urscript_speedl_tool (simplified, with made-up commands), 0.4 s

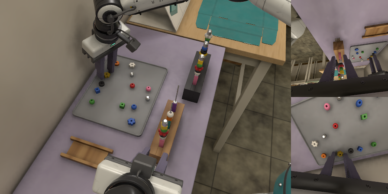R -109 583 548, -13 98 14, -70 1 -71, 30. L 33 494 222, 24 71 66, -94 1 33, 28. Base. Camera 605, 2 79 61, 100 -3 0

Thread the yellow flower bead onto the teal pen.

right: speedl(in_tool([0.000, 0.000, 0.002, 0.00, 0.00, 0.00]), a=5)
right: rq_move(254)
left: speedl(in_tool([0.000, 0.000, 0.000, 0.00, 0.00, 0.00]), a=5)
left: rq_move(200)
set_base([0.000, 0.000, 0.000])
